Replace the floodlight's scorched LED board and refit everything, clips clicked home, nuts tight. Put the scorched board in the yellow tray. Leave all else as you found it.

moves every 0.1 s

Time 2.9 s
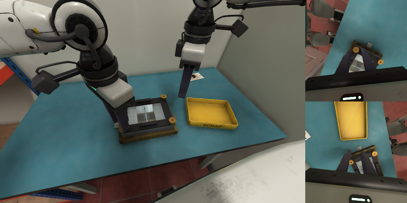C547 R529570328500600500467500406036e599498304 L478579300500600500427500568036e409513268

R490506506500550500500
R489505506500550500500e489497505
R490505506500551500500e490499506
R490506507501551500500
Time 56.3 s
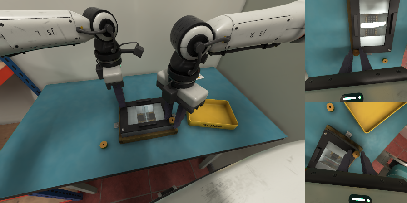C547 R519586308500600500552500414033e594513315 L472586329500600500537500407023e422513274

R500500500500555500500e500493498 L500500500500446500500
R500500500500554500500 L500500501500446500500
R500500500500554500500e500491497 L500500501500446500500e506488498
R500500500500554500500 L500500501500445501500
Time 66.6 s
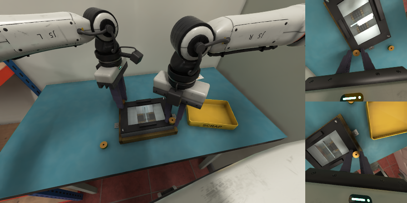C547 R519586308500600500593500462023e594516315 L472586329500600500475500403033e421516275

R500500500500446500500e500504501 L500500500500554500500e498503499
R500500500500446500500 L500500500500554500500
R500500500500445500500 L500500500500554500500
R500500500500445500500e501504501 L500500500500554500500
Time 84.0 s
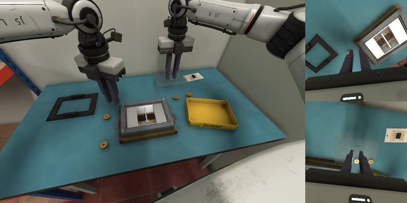C547 R524582367499600499598501519021e583522322 L465581326499600500594501465020e417508270

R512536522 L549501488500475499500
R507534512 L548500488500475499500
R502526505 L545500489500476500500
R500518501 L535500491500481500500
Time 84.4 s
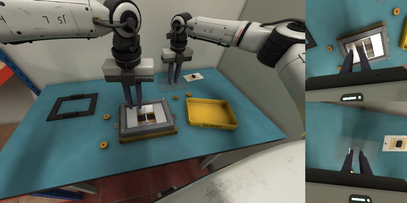C547 R528596375500600500598500519021e582529323 L487581321499600500600501502020e430505274

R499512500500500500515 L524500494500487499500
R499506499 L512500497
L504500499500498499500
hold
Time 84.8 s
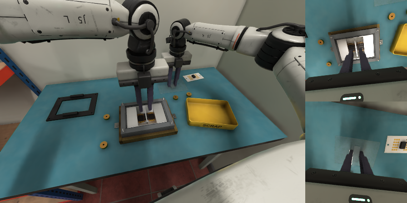C547 R528601376500600500598500519023e582530323 L496581318500600500598500518020e435505275

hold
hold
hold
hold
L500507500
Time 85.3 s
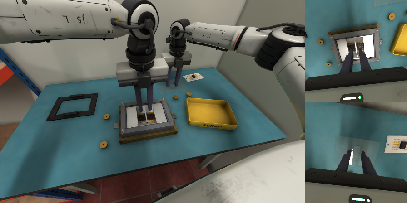C547 R528601375500600500598500519036e582530323 L496581318500600500598500519020e435505275

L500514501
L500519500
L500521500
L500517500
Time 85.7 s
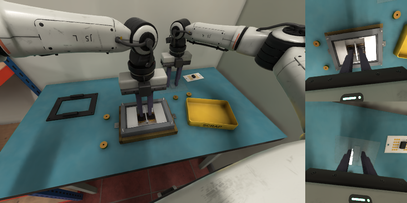C547 R528601375500600500598500519036e582530323 L496589318500600500598500519020e435508276

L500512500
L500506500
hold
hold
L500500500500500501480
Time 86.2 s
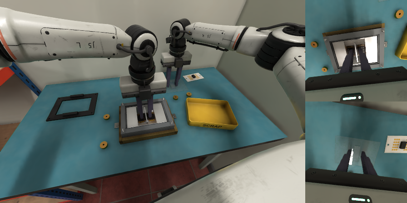C547 R528601375500600500598500519036e582530323 L496592319500600500598500519020e435510277

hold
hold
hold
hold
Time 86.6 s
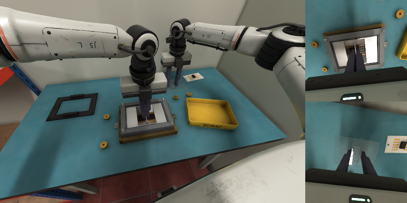C547 R528601375500600500598500519036e582530323 L496592319499600500598501519003e435510277

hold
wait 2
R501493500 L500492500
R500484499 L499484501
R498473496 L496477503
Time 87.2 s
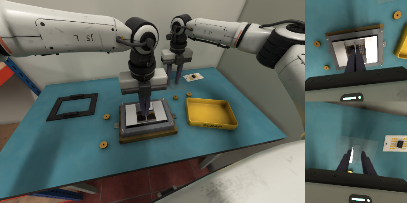C547 R528597375500600500598500519036e582529323 L495589319499600500598501519003e435508276

R496466491500500500487e502483497 L491473507
R492466479e506481495 L478475515
R488471467 L467481523
R484481459 L460490528
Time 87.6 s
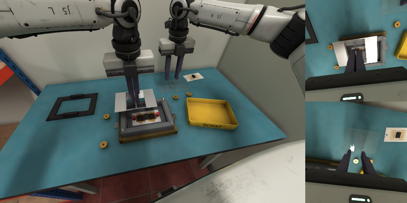C547 R524582364500600501598500519030e585521321 L484577327500600500598500519003e431506274

R483490455 L458496530500500500500
R482496454 L458499530
R481499453 L459500529
R481501453 L462505527
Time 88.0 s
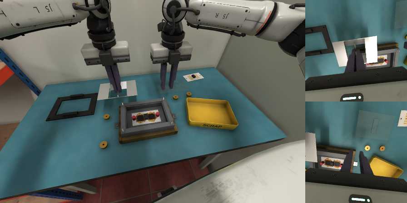C547 R516580344500600501598500519023e587519319 L466577339500600499598500519003e427510275

R481501453 L466510524
R482502454e492493501 L475525518
R483504457499501500500 L483538512
R487506467 L492539507
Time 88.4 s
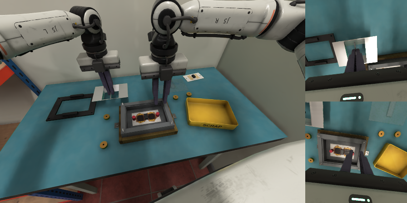C547 R509581325500600501598500518023e584517320 L456590346500600499598500519003e427518277

R492507479 L497532503
R496505490 L500522501
L500514500500500500517
L500507500
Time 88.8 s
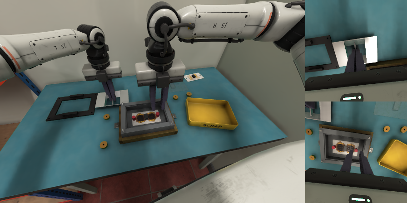C547 R507583321500600500598500518023e582517321 L456598347500600500598500519003e426523278

R500500500
hold
hold
hold
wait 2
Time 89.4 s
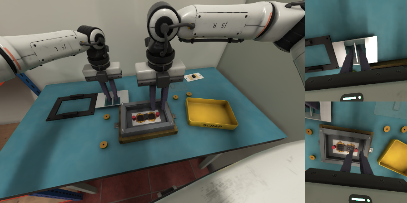C547 R507583321500600500598500518023e582517321 L456599347500600500598500519020e426523278

R500508500 L500491500
R500515500 L501481499
R501519500 L507471496501500496500e495481495
R500520500 L515465490502500492480
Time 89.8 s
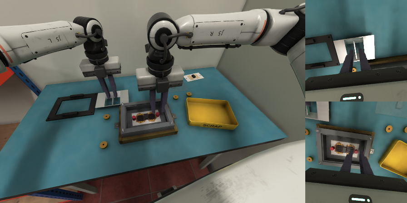C547 R507589321500600500598500518023e582520321 L457591346502600500598498519020e425519277

R500517499 L528468481503500486500
R500513500500499500477 L540476474503500479500
L545486469504500476500
L548493467504500474500
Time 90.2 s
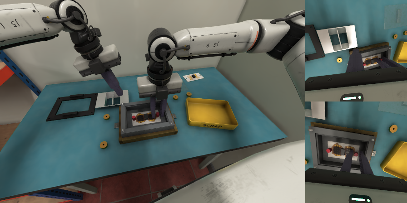C547 R507594321500600500598500519019e582523322 L472580336529596507594470518000e410515269

R500500500 L549499467504500474500
L547504468504501475500
L541513472503501477500
L531522478502500482500
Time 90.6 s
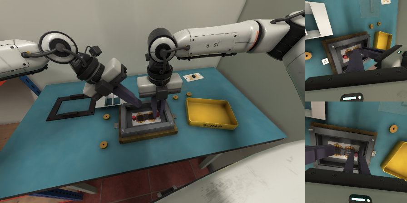C547 R507594321500600500598500519013e582523322 L492582322561579512577438514000e397525262

L518523487501500489500
L507519495
L502516499
L500514500
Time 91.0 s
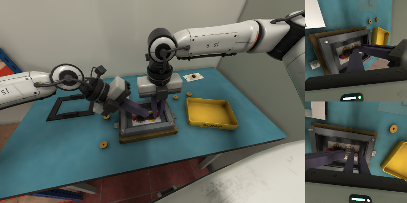C547 R507594321500600500598500519013e582523322 L497591319568572513571431514000e395533261

L500513500
L499517500
L499518500
L499518500499500502500
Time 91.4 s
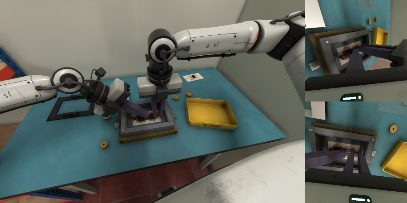C547 R507595321500600501598500519013e582523322 L497591319570570513569429513000e394535261

hold
hold
R500497500
R500493500
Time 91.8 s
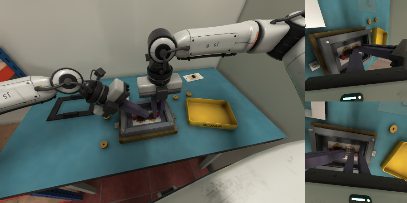C547 R507594321500600500598500519013e582523322 L497591319570570513569428513000e394535261

R500490500
R500487500
R500492501
R500494502
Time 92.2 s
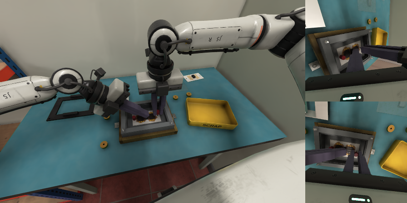C547 R507590321500600500598500519013e582521322 L497591319570570514569428513000e394536261

R500497502
hold
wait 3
R500502503
hold
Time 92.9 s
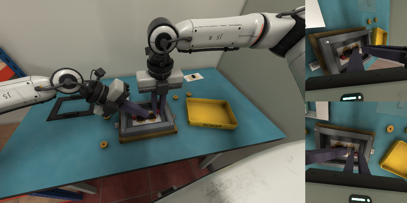C547 R507589321500600500598500519013e582521322 L497591319570570514569428513000e394535261

hold
hold
R502492502 L499511500
R505483505500501500500 L499503500
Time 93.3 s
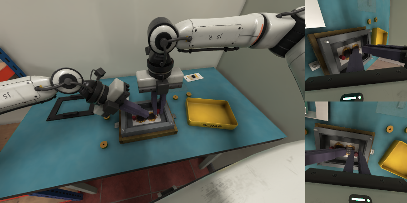C547 R508588322500600500598500519013e583520321 L497591319570570513569429513000e394535261

R515480513500502500500e515491493 L499494500
R527482520500502500500e524495490 L499484500499500504500
R535487526500503500500e529500488 L495474499498500511500
R539494528500503499500e528504488 L489473498497500521523
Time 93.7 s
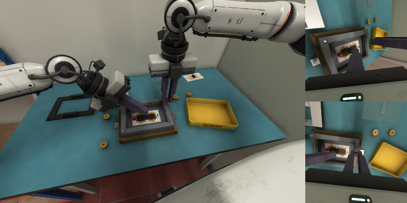C547 R516581328499600500599501517013e592518317 L497586319566574512573433514000e396527262

R540499529500503499500e526506488 L482484497494501533500
R540500530500503500500 L476497496492500542500
R540501530500503500500 L476506496493500539500
R539501529501503499500 L480510497495500531500
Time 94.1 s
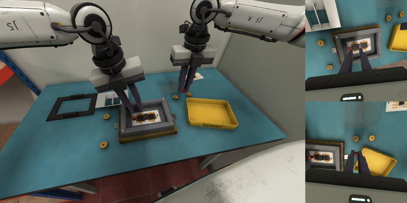C547 R535580342499600499599501511013e603522312 L487581317515599503597484518023e417506269

R538501529501503499500 L488508498497500517500
R539503529500503499500 L497503499499500506500
R537510528500503500500 L499501500
R534519526501503500500
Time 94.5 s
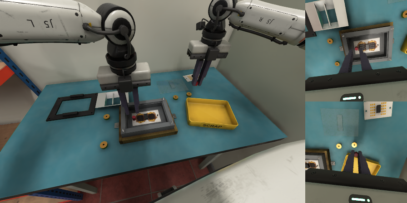C547 R551581354500600499600500507013e610525308 L484583316499600500598501518023e425504272

R527530521e507506495
R519536515501501499500e505508497 Le501497499
R510532508e503510499
R504526503501501500500e502507499
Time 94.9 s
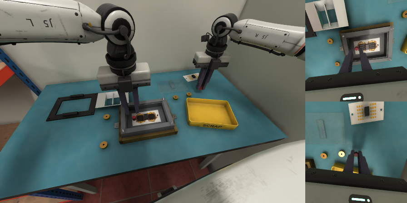C547 R561596362500600500600500505013e612529306 L484583316500600500598500518023e425503271

R501518501
R500512500500500500510
R500506499
hold
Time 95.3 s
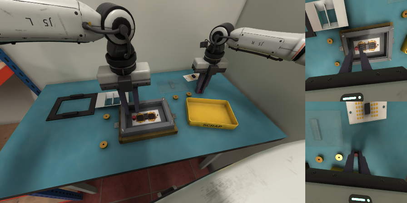C547 R562601362500600500600500504013e612530306 L484583316500600500598500518023e425503271

hold
hold
hold
hold
hold
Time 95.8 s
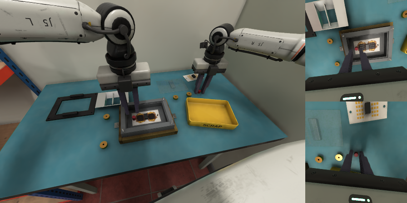C547 R562601362500600500600500504023e612530306 L484583316500600500598500518023e425503271

hold
hold
R500500499
R500499499
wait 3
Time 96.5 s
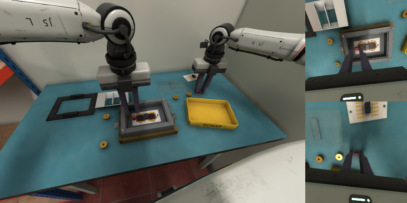C547 R562601362500600500600500504023e612530306 L484583316500600500598500518023e425503271

R500492500 L501507500
R499482499 L501515500
R495471497500500502500 L500520499
R489463493500499504477 L500521499
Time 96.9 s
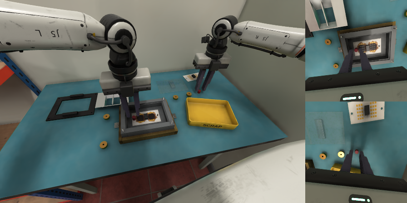C547 R561596361500600500600500504023e612529306 L484587316500600500598500518023e425505272

R477465486499499507500 L500517500
R466471479499498511500 L500512500500500500477
R458481474499497513500 L500506500
R455491471498497515500 L500502500
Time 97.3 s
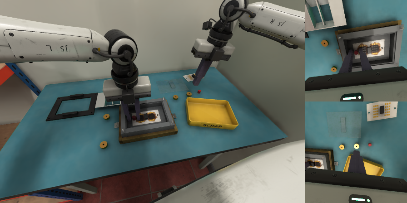C547 R550581354487599500599513507000e614527304 L484594316500600500598500518023e425508274

R453497471498497516500e505500495
R453498471498497516500e503501497
R453498470498497516500e504505497
R453499470498497516500
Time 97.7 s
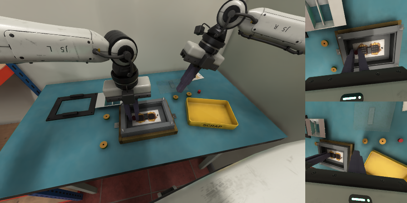C547 R527580339462592496592538511000e615528303 L484594316500600500598500518013e425508274

R453499470498498516500
R454499470497498515500
R454502471497497515500
R456508472497497515500
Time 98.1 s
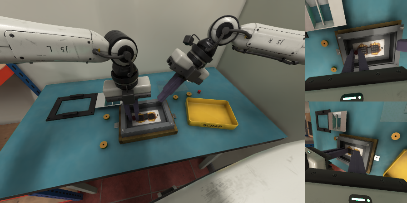C547 R506580326443582491581558513000e614531304 L484594316500600500598500518013e425508274

R464517476498498513500e496508504
R474523483499498510500
R485522491499499506500
R495519497
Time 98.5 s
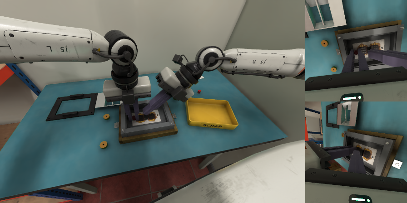C547 R494588318432572487571569513000e612535306 L484594316500600500598500518013e425508274

R499515500
R500513501
R501513500
R501518500
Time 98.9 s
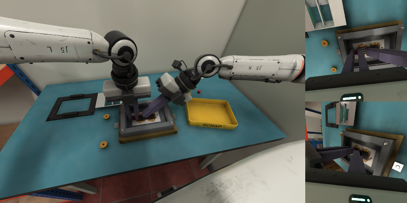C547 R494591319431571487570571513000e612536306 L484594317500600500598500518013e425508274

hold
R501519500
hold
hold
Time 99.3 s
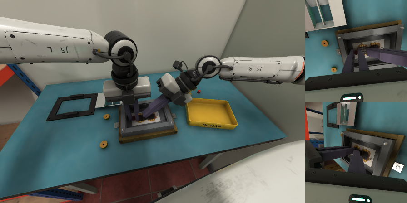C547 R494591319429570487568572513000e613537306 L484594317499600501598500518013e425508274

L500497500
L500493500
R500519500500500496500 L500490500
L500489501
L500493502
